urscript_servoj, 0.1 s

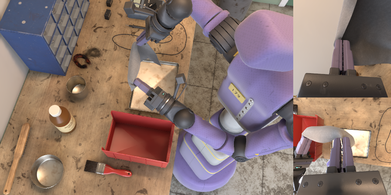R joints 156 87 -108 139 -89 114 76, 249 -303 384, 47 -31 -82, -54 -84 1, 3. L joints 25 -8 -50 100 -127 22 -84, 312 -225 304, 32 -93 20, -55 -35 -76, 1. Torso joints 508. Camera 501 114 1110, -21 -32 -92, -83 56 -1
servoj([2.7145, 1.5261, -1.8771, 2.4247, -1.5476, 1.9831, 1.3330]) # right
rq_move(245) # right
servoj([0.4381, -0.1324, -0.8778, 1.7431, -2.2087, 0.3922, -1.4663]) # left
rq_move(253) # left
set_torso([0.508])

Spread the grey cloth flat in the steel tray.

servoj([2.6558, 1.6735, -1.8168, 2.4039, -1.5175, 1.9993, 1.1027]) # right
rq_move(234) # right
servoj([0.4194, -0.1651, -0.8590, 1.7428, -2.2286, 0.4904, -1.3872]) # left
rq_move(255) # left
set_torso([0.509])
